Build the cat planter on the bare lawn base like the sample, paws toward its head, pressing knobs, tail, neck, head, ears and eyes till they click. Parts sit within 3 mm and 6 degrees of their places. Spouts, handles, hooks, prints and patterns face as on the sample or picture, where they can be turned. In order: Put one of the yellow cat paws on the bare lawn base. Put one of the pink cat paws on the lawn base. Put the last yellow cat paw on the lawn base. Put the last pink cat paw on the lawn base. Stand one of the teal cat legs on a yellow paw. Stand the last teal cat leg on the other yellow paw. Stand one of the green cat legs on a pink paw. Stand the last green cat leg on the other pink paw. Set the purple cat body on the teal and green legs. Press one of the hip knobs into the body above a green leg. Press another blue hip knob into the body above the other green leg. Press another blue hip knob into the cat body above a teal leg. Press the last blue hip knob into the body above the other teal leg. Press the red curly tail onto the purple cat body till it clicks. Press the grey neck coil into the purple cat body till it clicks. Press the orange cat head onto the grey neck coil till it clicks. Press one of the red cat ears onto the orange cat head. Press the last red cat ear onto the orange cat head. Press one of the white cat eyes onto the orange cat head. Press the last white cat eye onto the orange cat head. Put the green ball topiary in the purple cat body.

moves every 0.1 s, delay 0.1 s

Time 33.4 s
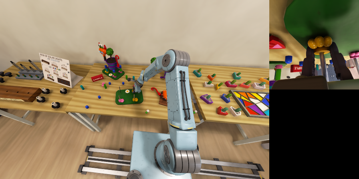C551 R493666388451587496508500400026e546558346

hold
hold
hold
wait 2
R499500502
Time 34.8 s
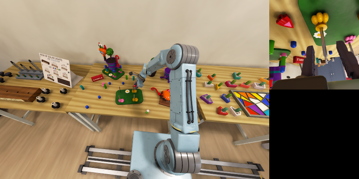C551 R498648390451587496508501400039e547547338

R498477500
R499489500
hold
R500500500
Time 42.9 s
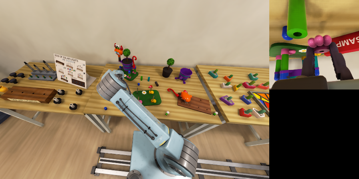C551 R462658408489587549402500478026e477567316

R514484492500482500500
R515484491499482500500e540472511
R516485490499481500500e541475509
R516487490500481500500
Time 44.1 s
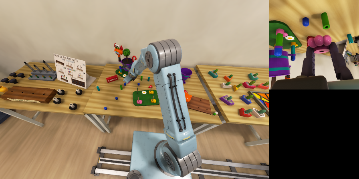C551 R482639395456586525450500413026e524539325

R519493487500482500500
R520494488499482500500
R520495488499482500500
R521496487500481500500
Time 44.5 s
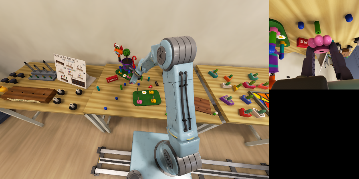C551 R491635389451586512476499403026e533536325

R521500486500482500500
R521505487499483500500
R515512491499488500500
R509516495500494500500
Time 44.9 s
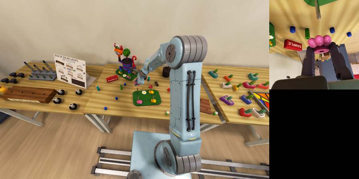C551 R500635383449586498504500400026e540536326

R504511497
hold
R500500500
hold
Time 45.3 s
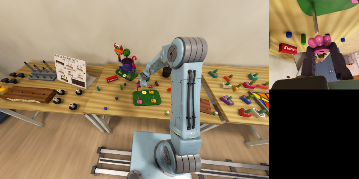C551 R503639382449586495509500400026e542538328

hold
hold
R500507502
R500513503500501501500
R500514502
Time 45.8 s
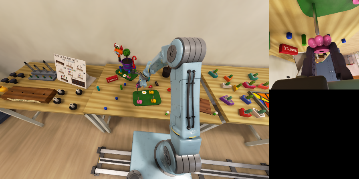C551 R503641383449586495509500400026e542538329

R501511500
R500510500
R500512500
R500519500
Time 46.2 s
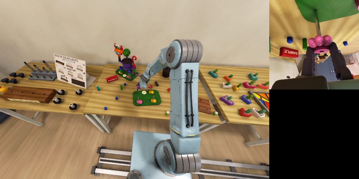C551 R503647383448585496508500400026e543541332

R500526500
R500529500
R500528499
R500524499
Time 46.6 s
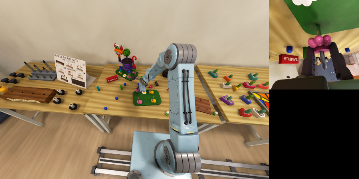C551 R502658383448585495508500400026e544547337

R500518500
R500512500
R500508500
R500504500
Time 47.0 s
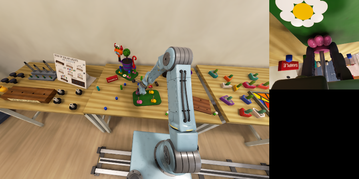C551 R502665383448585496508500400026e545553342

hold
hold
R500501500500500500513
hold
hold
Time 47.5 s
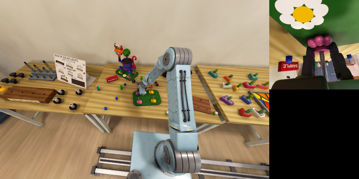C551 R502665383448585496508500400028e545553343

hold
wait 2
R500500503
R500500505
R499500504
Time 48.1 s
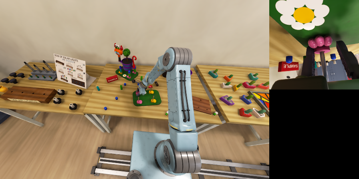C551 R502666384448585496508500400039e545554343

hold
hold
hold
R506489501
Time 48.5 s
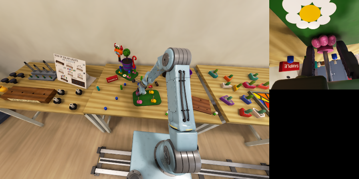C551 R502666384448585496508500400039e544554343

R512477501
R514463501
R510455501500500500497
R499449502500501500500
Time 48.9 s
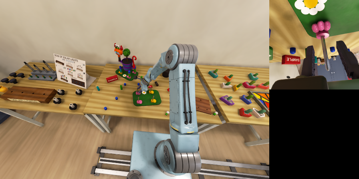C551 R507654385448585496508500400039e545548338

R486450503500502500500
R471459504500502499500
R460468506500502499500
R451477508500502500500
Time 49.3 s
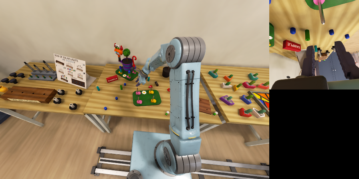C551 R499634386449586497505500400036e541538328

R448484508500502500500
R447490508500503500500
R447493508
R446495508501502500500
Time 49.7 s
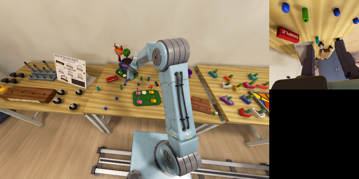C551 R476628389449586498502499400036e529538326

R446498508501503500500
R445500508
R445502508500502500500
R446504508500503500500
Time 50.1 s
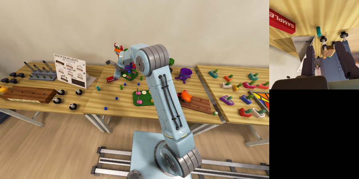C551 R452627393449586500499499400036e515545327

R447506507
R447509508501502500500
R448513507501502500500
R451520507501502500500
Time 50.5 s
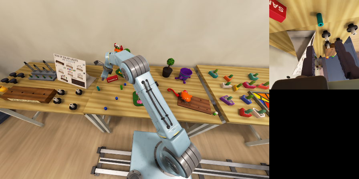C551 R429630396450587502495500400036e499557330

R456528506500503500500
R466537504
R477541501
R489535500501501501500
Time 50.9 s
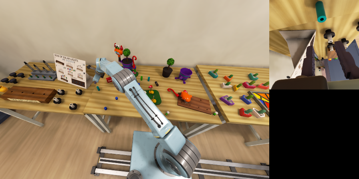C551 R412644397450587503492499400036e486576332

R496526498
R500513498
hold
hold
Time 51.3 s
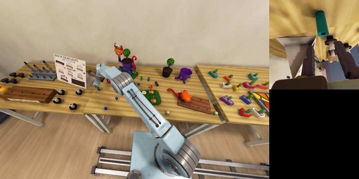C551 R410653397450586505491500400036e484583333

hold
R500508497499500500500
R500515495
R500519495
R500518496
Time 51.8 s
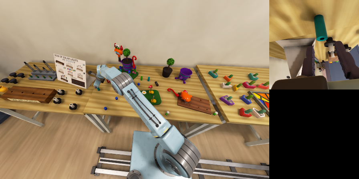C551 R410656396450586504491499400036e483584334

R500516496
R499512497
R499505498
hold
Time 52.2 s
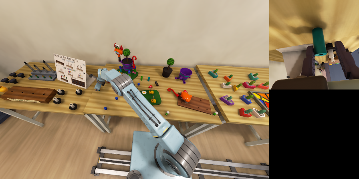C551 R410663394450586504491499400036e483586334

hold
R500500500500500500478
hold
hold
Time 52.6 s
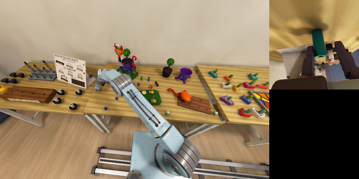C551 R410663394450586504491499400036e483586334

hold
hold
hold
hold
R501500500500500500490
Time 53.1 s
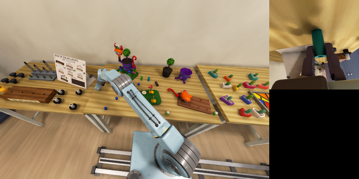C551 R410663394450586504491499400019e483586334

hold
R500500500
hold
hold
hold
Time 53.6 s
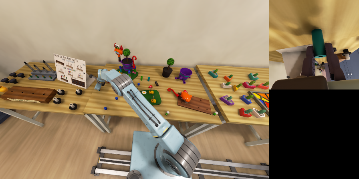C551 R410663394450586504491499400019e483586334

R500488500
R503476499
R516470496
R532472492500499500500
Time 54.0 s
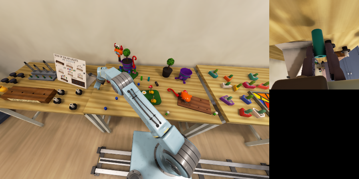C551 R411657393450586504491499400019e483582333

R545478489
R550486486499498500500e537456500
R553489485499497500500e540461500
R553490486e539466498
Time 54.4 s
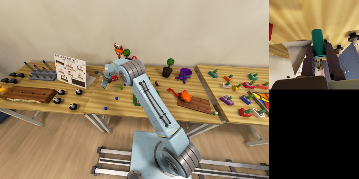C551 R430648388449586503493499400019e496563332

R553490486499498499500e538469497
R554490486499497499500
R554490485500497500500
R552491485500498500500
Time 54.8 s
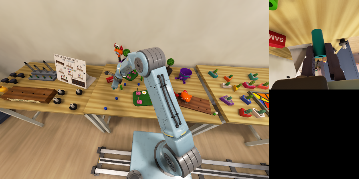C551 R453644382449586501497499400019e513548330

R552491486499498500500
R552491486499497500500
R553490486
R552490486500498500500
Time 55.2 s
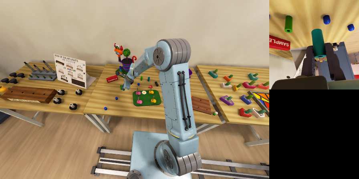C551 R476639376449586499501500400019e529539326

R552490486499497500500
R554490486499497500500
R553490486
R552491486500498500500
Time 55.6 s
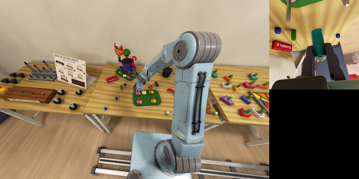C551 R499635370449586497504499400019e543531320

R553491486500497499500
R553492486499497499500
R552495486499498500500
R548499488
